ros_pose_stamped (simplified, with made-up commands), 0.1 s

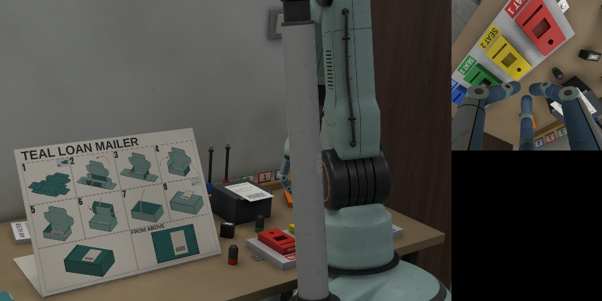R 206 -171 129, 6 -4 -100, 99 8 6, 14, tips 0 -19 144, 11 7 142, -11 6 142. Base. Camera -690 1094 702, 64 -71 -30, -73 -68 5
pose: {position: {x: 0.2064, y: -0.1713, z: 0.1285}, orientation: {x: 0.677, y: 0.735, z: 0.007, w: 0.034}}
gripper: {position: 0.0139}
thumb: {thumb_x: 0.0000, thumb_y: -0.0190, thumb_z: 0.1437}
index: {index_x: 0.0110, index_y: 0.0065, index_z: 0.1420}
middle: {middle_x: -0.0113, middle_y: 0.0064, middle_z: 0.1420}
base: {forward: 0.0000, left: 0.0000, turn_left: 0.000}

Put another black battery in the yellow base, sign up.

pose: {position: {x: 0.2409, y: -0.1320, z: 0.1315}, orientation: {x: 0.628, y: 0.778, z: 0.007, w: 0.025}}
gripper: {position: 0.0362}
thumb: {thumb_x: 0.0000, thumb_y: -0.0265, thumb_z: 0.1470}
index: {index_x: 0.0223, index_y: 0.0129, index_z: 0.1471}
middle: {middle_x: -0.0228, middle_y: 0.0127, middle_z: 0.1466}
